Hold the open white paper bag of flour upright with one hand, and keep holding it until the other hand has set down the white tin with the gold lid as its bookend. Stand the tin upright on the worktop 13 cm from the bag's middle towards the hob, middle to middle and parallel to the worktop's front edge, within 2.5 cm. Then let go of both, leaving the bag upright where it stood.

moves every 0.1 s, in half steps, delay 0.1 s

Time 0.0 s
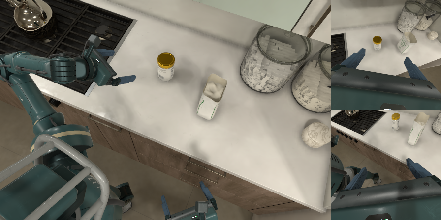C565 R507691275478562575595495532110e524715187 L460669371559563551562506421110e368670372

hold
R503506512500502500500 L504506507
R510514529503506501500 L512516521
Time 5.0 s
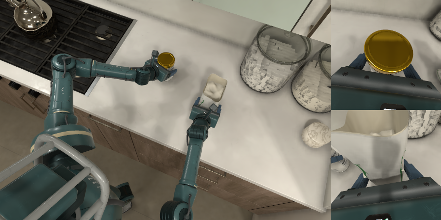C565 R544745375534547582592500462086e503712259 L499749427551558564578501437086e400694387

hold
R502502499500500500497 L500500500500500500497
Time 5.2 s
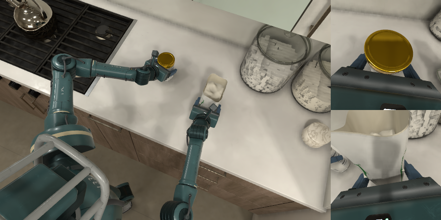C565 R543745375534547582593500462083e503712259 L499749427551558564578501437083e400694387

hold
R502502499500500500497 L502500499500500500497
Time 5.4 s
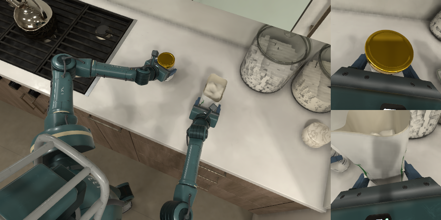C565 R543745375534546582593500462081e503712259 L499749427551558564578501437080e400694387

hold
R502502499500500500497 L502500499500500500497
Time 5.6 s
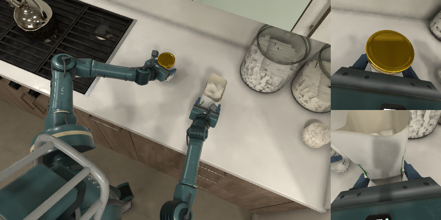C565 R543745375534546582592500462080e503712259 L499749427551558564578501437077e400694387

R502502499500500500497
R502502499500500500497 L502500499500500500497
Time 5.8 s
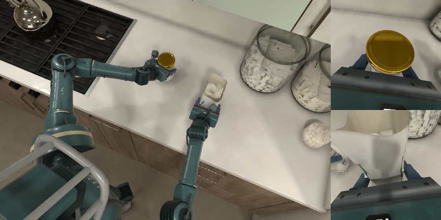C565 R543745375534546582592500462079e503712259 L499749427551558564578501437077e400694387

R502502499500500500497
R502502499498500501497
R502502499498498501497
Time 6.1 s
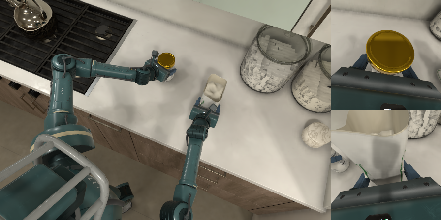C565 R544745375534546582592500462079e503712259 L499749427551558564578501437077e400694387

R502500499501498502497 L500500500500500500497
R500500500501500502497
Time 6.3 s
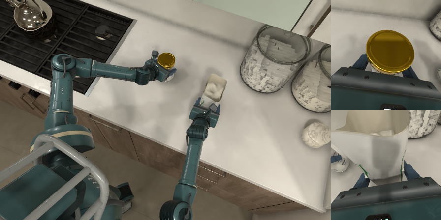C565 R544745375534547582592499462078e503712259 L499749427551558564578501437077e400694387

R500500500501500502497
L501500502500500500494
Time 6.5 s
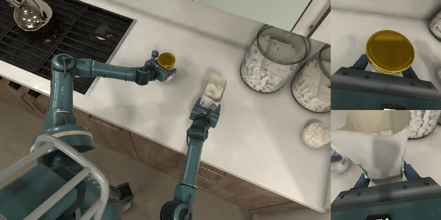C565 R544745375534546582592500462078e503712259 L499749427551558564578500437077e400694387

R500500500500500500497 L503492498
L506478491500502500500
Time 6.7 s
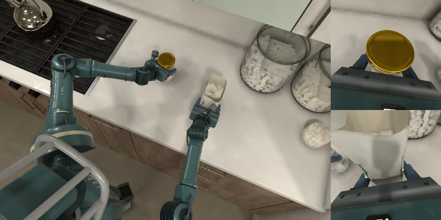C565 R544745375534547582592500462078e503712259 L499749427551558564578500437077e400694387

R498500501500500500497 L517464472500508500500
L527460451500518500500
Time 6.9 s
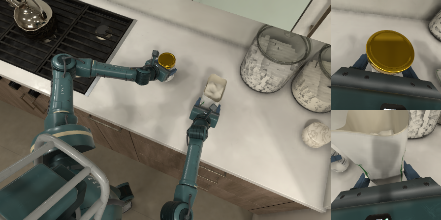C565 R544745375534547582592499462078e503712259 L500748426552558563577500436077e400694387

L543468428499526498500
R500500500501500502497 L551482414499532498500
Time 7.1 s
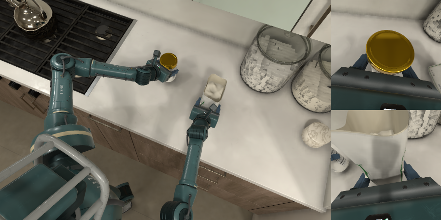C565 R544745375534547582592499462078e503712259 L503744421555558560574501432077e400693387

L553498407500532500500
L551510411500530500500e524510503
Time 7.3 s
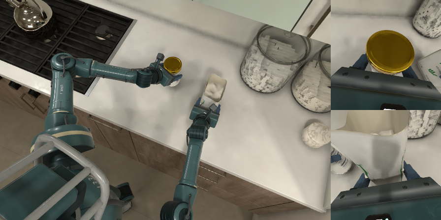C565 R544745375534547582592499462078e503712259 L508742413562558553566500425076e401694387

L541520425500524500500
L532526443500518500500
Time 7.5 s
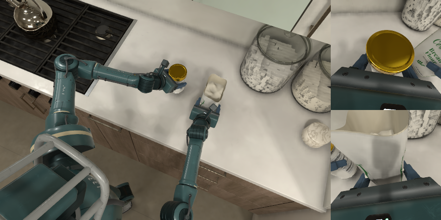C565 R544745375534547582592499462078e503712259 L513743403567558546557500418076e404695388

L519530463
L511522481
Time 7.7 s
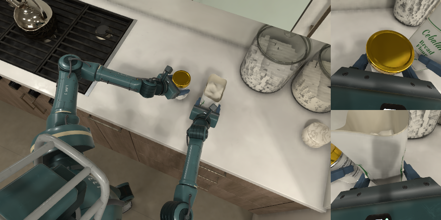C565 R544745375534547582592499462078e503712259 L516745397570558542551500414076e406697388

L503514491
L501508497
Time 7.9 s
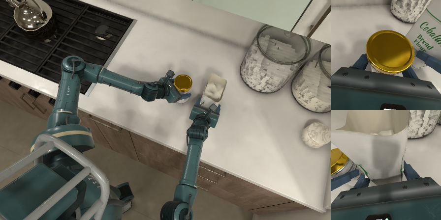C565 R544745375534547582592499462078e503712259 L518748394570558541550500414076e408699388

L500506500
hold
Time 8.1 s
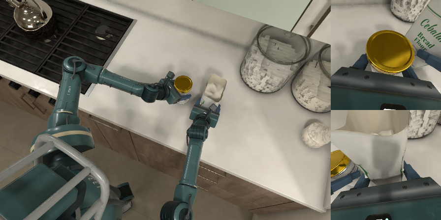C565 R544745375534547582592499462078e503712259 L518749394570558541550500414077e408699388

hold
L500498500
hold
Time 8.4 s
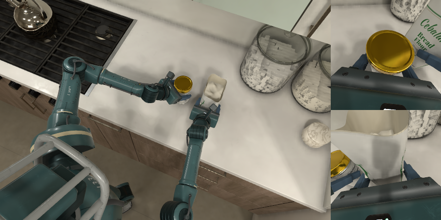C565 R544745375534547582592499462078e503712259 L518749394570558541550500414076e408699388

hold
hold
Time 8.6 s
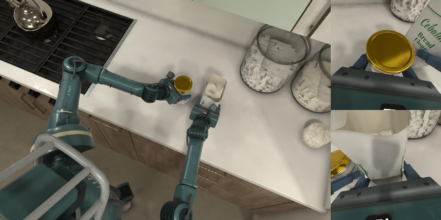C565 R544745375534547582592499462078e503712259 L518749394570558541550500414076e408699388

L500500500500500500523
hold
hold
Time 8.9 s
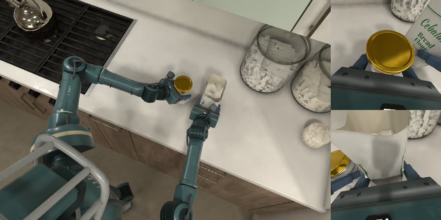C565 R544745375534547582592499462078e503712259 L518749394570558541550500414083e408699388

hold
hold
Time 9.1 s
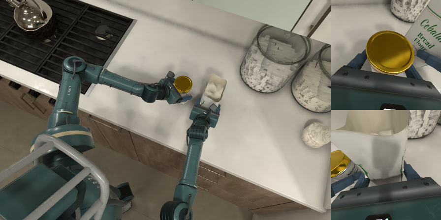C565 R544745375534546582592499462078e503712259 L518749394570558541550500414097e408699388

hold
L500500500
L492492496
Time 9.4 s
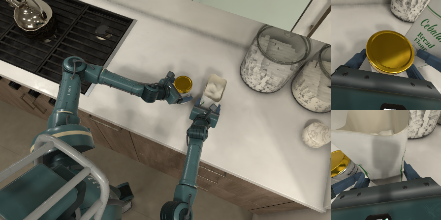C565 R544745375534546582592499462078e503712259 L518749394570558541550500414099e408699388

R500500500501500502524 L483480489
L470460484
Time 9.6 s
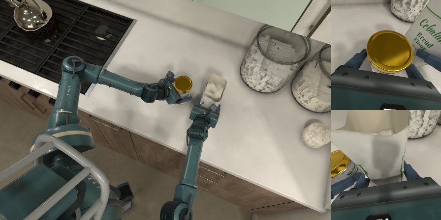C565 R544745375534546582592499462078e503712259 L517748393570558541550500414099e408699388

L460442476
R496496493 L450428471
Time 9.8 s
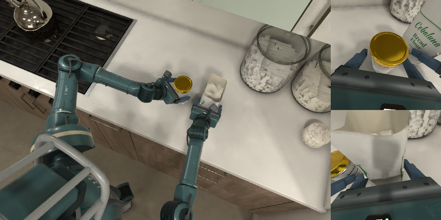C565 R544745375534546582592500462095e503712259 L513743392570558541551500414099e405696388

R492492484 L446422469499500498500
R484482465498498501500 L446424469
